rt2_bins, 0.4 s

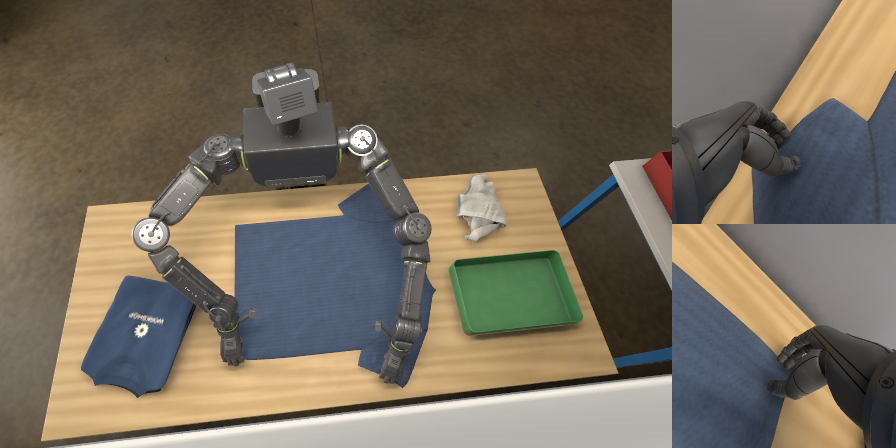R 595 -228 14, 0 0 -100, 100 0 0, 26, tips 12 19 105, 18 59 105, 3 58 105, -10 59 102, -23 60 91. L 694 231 14, 1 0 -100, -91 42 -1, 27, tips 12 -19 105, 18 -59 105, 4 -58 105, -10 -59 102, -23 -60 91. Base. Camera 803 46 1320, -44 6 -90, 11 99 1

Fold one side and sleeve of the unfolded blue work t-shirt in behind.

0 125 128 128 128 128 128 218 128 131 128 128 123 128 128 123 128 128 122 128 128 123 128 125 130 128 128 128 128 215 128 124 128 128 133 128 128 133 128 128 133 128 128 133 128 128 128 128
